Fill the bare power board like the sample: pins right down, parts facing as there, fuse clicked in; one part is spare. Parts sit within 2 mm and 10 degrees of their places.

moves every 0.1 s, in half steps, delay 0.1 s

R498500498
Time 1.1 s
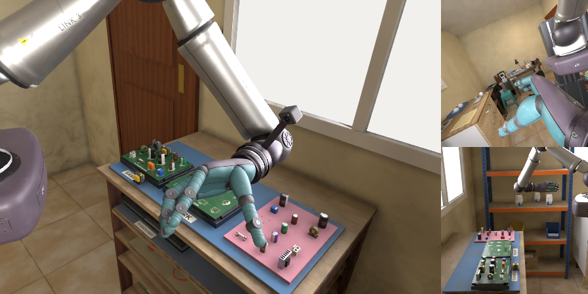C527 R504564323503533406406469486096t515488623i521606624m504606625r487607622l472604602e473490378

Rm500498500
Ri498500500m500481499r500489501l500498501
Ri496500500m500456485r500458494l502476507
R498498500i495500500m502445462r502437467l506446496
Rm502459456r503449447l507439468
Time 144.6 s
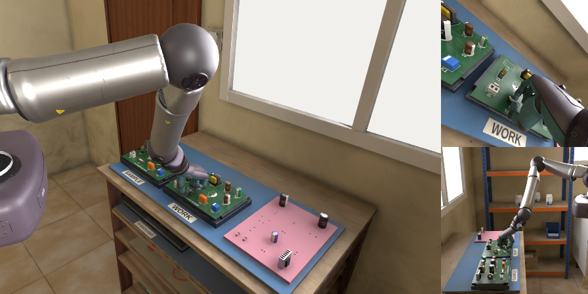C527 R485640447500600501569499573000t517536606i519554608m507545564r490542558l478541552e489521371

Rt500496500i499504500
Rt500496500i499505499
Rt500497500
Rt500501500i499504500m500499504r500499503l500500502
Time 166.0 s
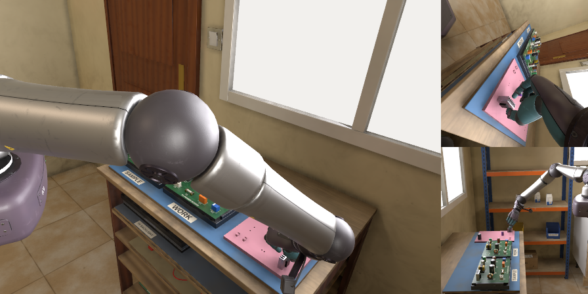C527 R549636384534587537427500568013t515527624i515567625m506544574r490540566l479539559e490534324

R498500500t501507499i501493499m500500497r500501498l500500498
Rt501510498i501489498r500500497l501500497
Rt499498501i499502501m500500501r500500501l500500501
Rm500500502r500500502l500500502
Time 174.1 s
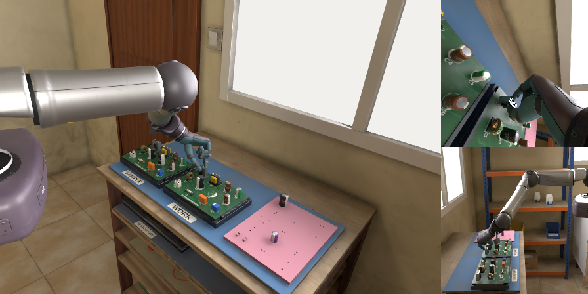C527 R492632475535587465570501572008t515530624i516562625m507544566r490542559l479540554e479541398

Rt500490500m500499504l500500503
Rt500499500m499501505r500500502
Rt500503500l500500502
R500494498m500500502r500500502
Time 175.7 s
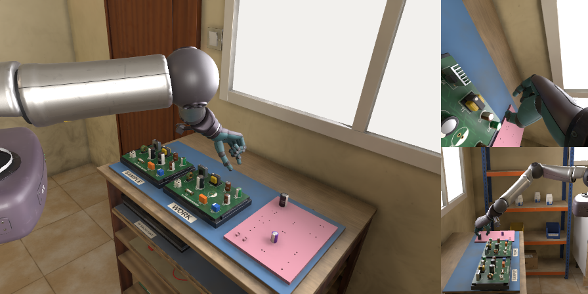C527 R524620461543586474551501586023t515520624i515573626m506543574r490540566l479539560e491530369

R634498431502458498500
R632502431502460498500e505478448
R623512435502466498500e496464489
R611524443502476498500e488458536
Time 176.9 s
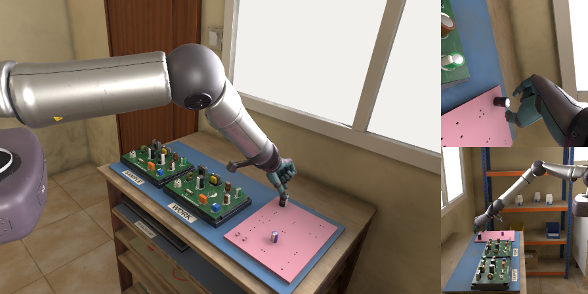C527 R558631444550586489522500598023t515520624i515573626m506543574r490540566l479539560e491528366

R498516500
R496532499
R496540499
R498534498
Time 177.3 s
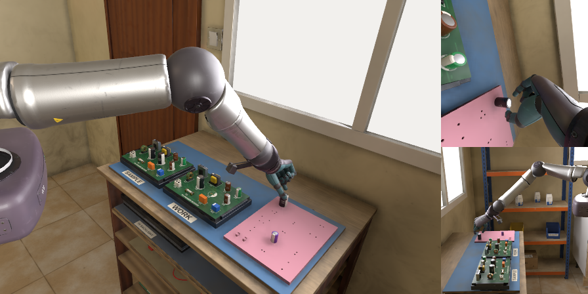C527 R558634445550586489522500598023t515520624i515573626m506543574r490540566l479539560e492531366

R498520498
hold
hold
hold
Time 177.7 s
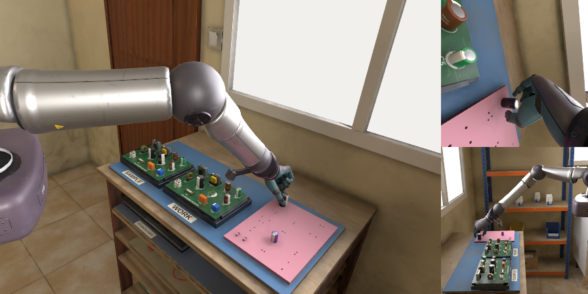C527 R558637445550586489522500598023t515520624i515573626m506543574r490540566l479539560e492534366

hold
hold
hold
R496498499
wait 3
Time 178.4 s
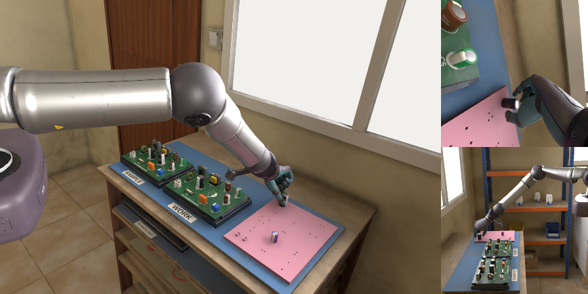C527 R558637445550586489522500598023t515520624i515573626m506543574r490540566l479539560e492534366

Rt500504501i500494500
hold
Rt500504500i500494500
Rt500506500i500494500
Ri500494500
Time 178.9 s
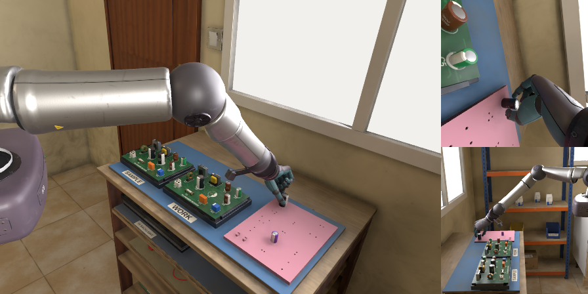C527 R558637445550586489522500598014t515525625i515567626m506543574r490540566l479539560e492534366

Rt500505500i501494500
Rt500501499i500497499
Rt500506498i501493498m500500499r500500499l500500499
Rt501511497i501490497m500500497r500500497l500500497
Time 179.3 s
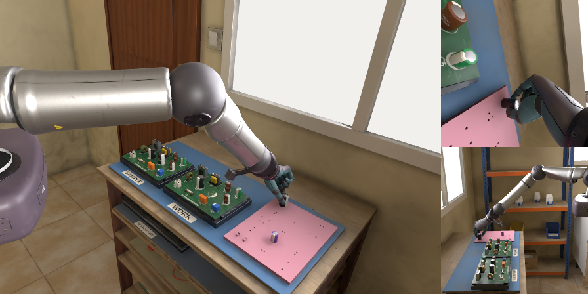C527 R558637445550586489522500598011t515527624i515563626m506543574r490540566l479539560e492534366

Rt501513497i502489497
R498496498m500500497r500500497l501500497
R498486498i502488497m500500497r500500497l501501498
R497472497m500500497l501501498
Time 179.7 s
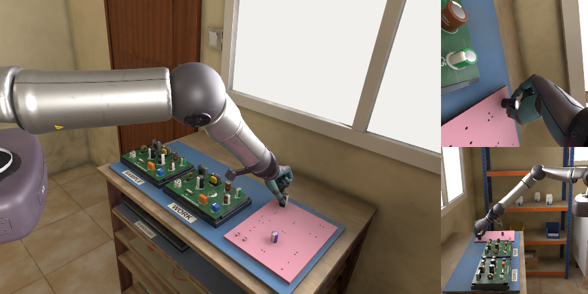C527 R558637445550586489522500598010t515528624i516563626m506544570r491540562l479540556e492534366

R492452498i501488496m500500497r500500497l500500498
R484434499e493440492
R461422500t501512497m500500497r499500497l500500498e495434478
R436418500e495434460
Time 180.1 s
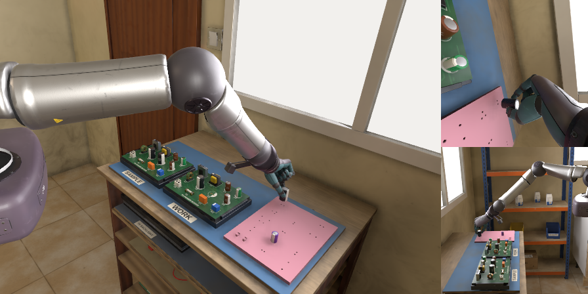C527 R556628445550586489522500598010t515528624i515563625m506544567r490540559l479540554e492526364

R405430502m500500497r500501498l500501498e497448448
R382448505e499468447
R368470506e502488453
R361484506m500501498r499501499l500501499e502498464
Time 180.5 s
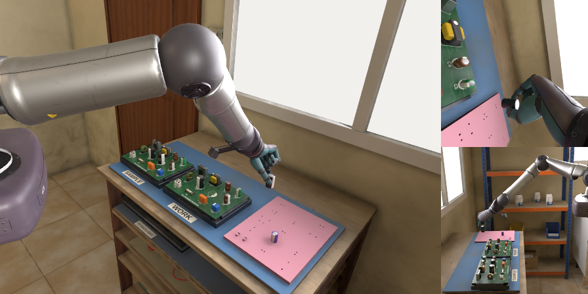C527 R540619445550586489522500598010t515528624i515563625m506544564r491541557l479541552e491519356

R359492506e503506478
R357498505e502510490
R360502504r500502499e503516505
R364510505e503520513
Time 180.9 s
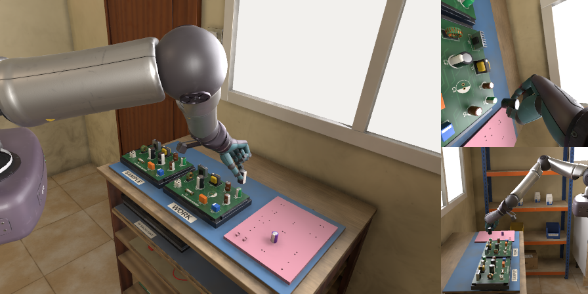C527 R518619446550586489522500598010t515528624i515563625m506545563r490542556l478542551e492521353

R384526505e506536520
R409546502
R443556500
R469556499
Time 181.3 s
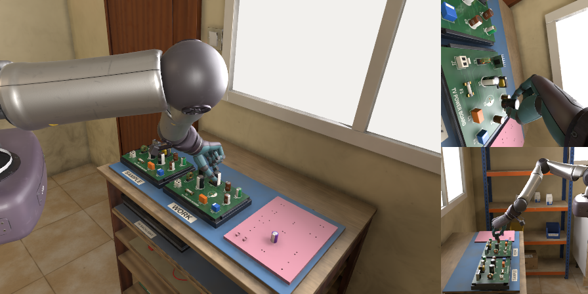C527 R502624447550586489522500598010t515528624i515563625m506545563r490543556l478542551e493527356

R486538499
hold
R498506498
hold
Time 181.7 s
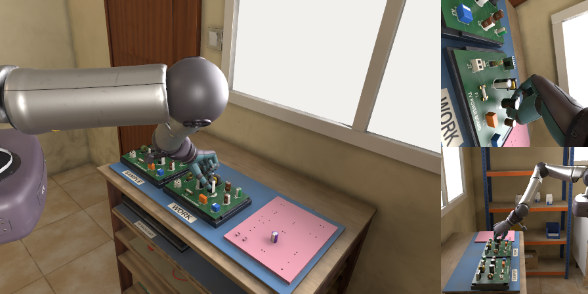C527 R500629447550586489522500598010t515528624i515563625m506545563r490543556l478542551e493531357

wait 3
R500500498
R504502499
R506504499
R506504499
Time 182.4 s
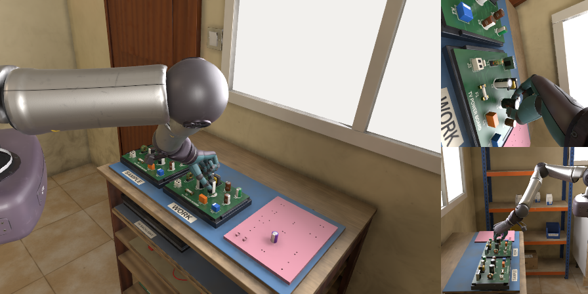C527 R501630447550586489522500598010t515528624i515563625m506545563r490543556l478542551e493531357

R506504499
R504504499e500514498
R502504498e500516498
R498504498e500516498
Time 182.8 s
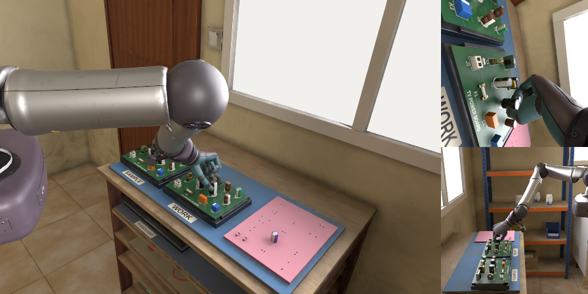C527 R502631448550586489522500598010t515528624i515563625m506545563r490543556l478542551e493533357

R498502498e500510502
R498502498500500498500e500504502
hold
hold
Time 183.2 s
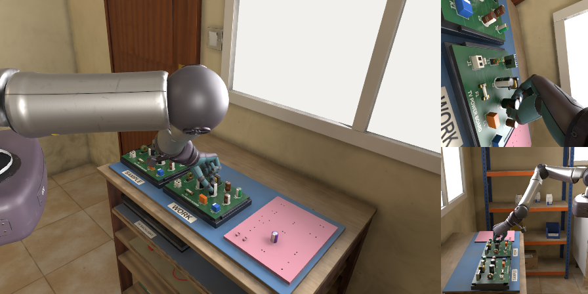C527 R502632447550586489522500598010t515528624i515563625m506545563r490543556l478542551e493534357

hold
hold
R498500500
R498504500
R496506499
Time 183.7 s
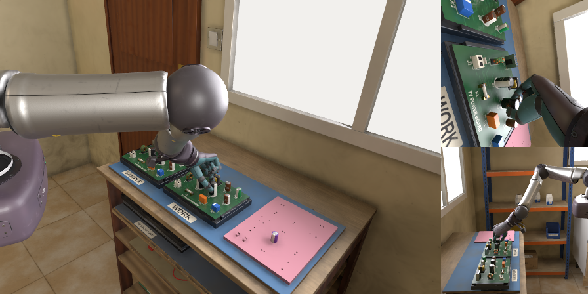C527 R502632448550586489522500598010t515528624i515563625m506545563r490543556l478542551e493534357

R497506497
R498504498
R498502498
hold
hold
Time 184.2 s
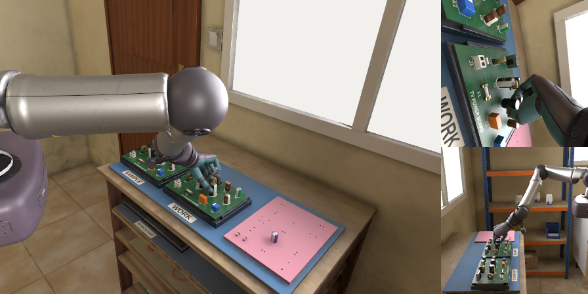C527 R501633448551586489522499598011t515528624i515563626m506545563r490543556l478542551e493534357

Rt501506499i501494499
Rt501500500i500499500
Rt500498500i500502500
Rt500496500i500504500
Rt500490500i500511500m500500502r500499502l500499501
Rt500490500i500512500m500497504r500496503l500500503
Rt500494500i500508500m500499509r500499505l500499504
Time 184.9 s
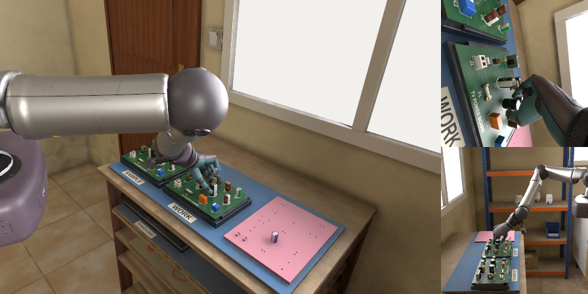C527 R501633447550586489522500598024t515519625i515573626m506544564r490542557l478541552e493535357

Rm500499507r500499504l501497504
Rm500501506r500501505l501498505
Rm500501504r500499505
R498488498
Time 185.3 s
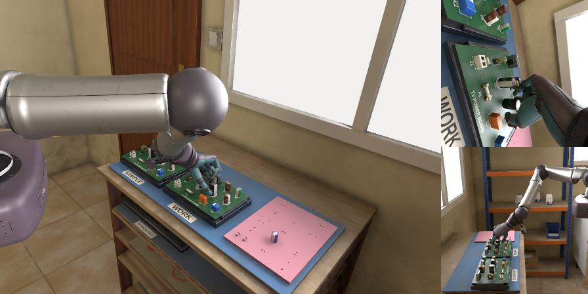C527 R501633447550586489522500598027t515517625i515576626m506543573r490541564l479539558e493535357

R498468498r500500502l500500502
R500440498502498502500r500500501e496452489
R500414498502494502500e493428476
R509394498501486506500e485400466
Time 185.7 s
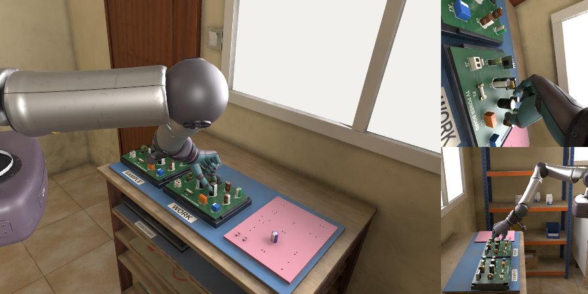C527 R501626448550586490521499598028t515517625i515576626m506544574r490540566l478539560e493528356

R523378497500476508500e472374461
R549390499500468510500e464370468
R586424501499464512500e458378495
R592458502502470511500e463408520
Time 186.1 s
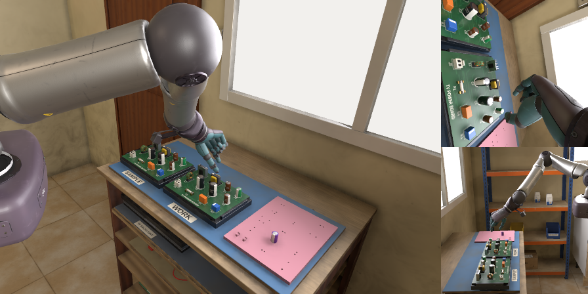C527 R508610448547588496506501600028t515517625i515576626m506544574r490540566l478539560e488509351

R571478503503480507500e474444527
Re488476518
hold
R500498498
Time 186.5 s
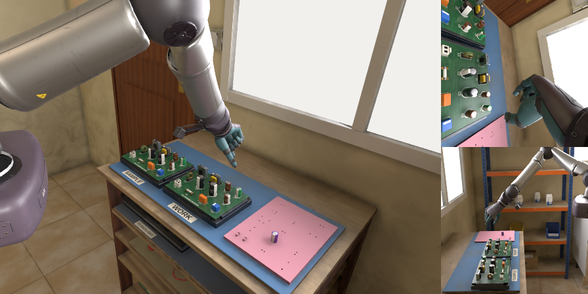C527 R516607449544590501497500600028t515517625i515576626m506544574r490540566l478539560e485502354

hold
hold
hold
hold
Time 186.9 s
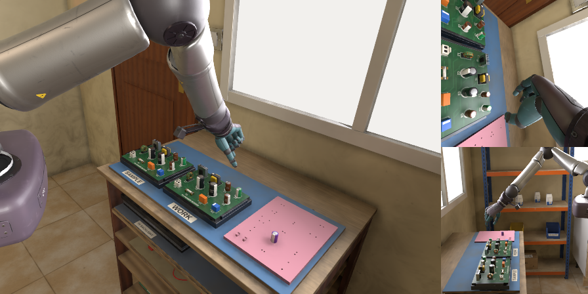C527 R517607449544590501497500600028t515517625i515576626m506544574r490540566l478539560e485502354

hold
hold
hold
hold
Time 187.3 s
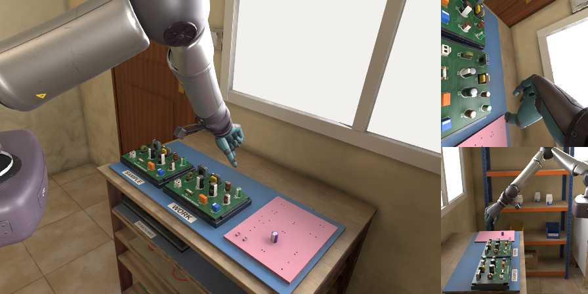C527 R516607449544590501497500600028t515517625i515576626m506544574r490540566l478539560e485502354

hold
hold
hold
hold
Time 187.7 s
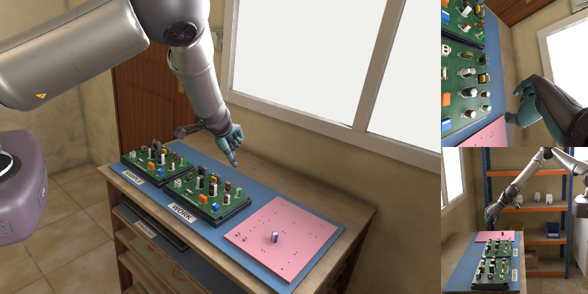C527 R516607449544590501497500600028t515517625i515576626m506544574r490540566l478539560e485502354

done
